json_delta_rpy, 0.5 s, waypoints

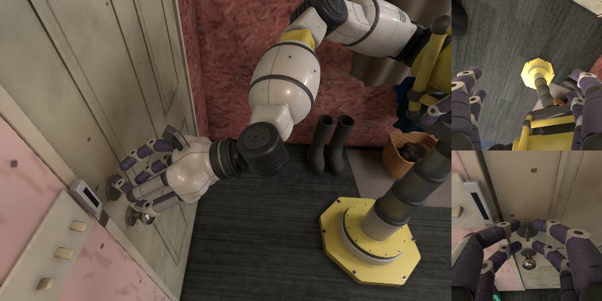R 1126 -269 1131, 77 -51 -39, -56 -83 -3, 26, tips 30 -26 234, 29 26 234, -29 25 234, -29 -25 234. L 453 112 1231, 0 0 -100, -21 -98 0, 202, tips 29 117 235, 29 -117 234, -29 -117 234, -29 117 234. Camera 1077 155 1620, -30 -60 -74, -88 48 -3

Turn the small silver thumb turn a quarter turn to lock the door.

{"right": {"position": {"x": -2.5, "y": 4.1, "z": -18.0}, "rotation": {"roll": -0.3, "pitch": -1.1, "yaw": -0.3}, "grip": 0.15, "thumb": {"thumb_x": 0.0, "thumb_y": -1.2, "thumb_z": 0.2}, "index": {"index_x": 0.0, "index_y": 1.8, "index_z": 0.6}, "middle": {"middle_x": 0.0, "middle_y": 2.8, "middle_z": 0.6}, "ring": {"ring_x": 0.0, "ring_y": -2.7, "ring_z": 0.6}}, "left": {"position": {"x": 0.5, "y": -0.1, "z": -0.1}, "rotation": {"roll": 0.1, "pitch": 0.0, "yaw": -0.1}}}
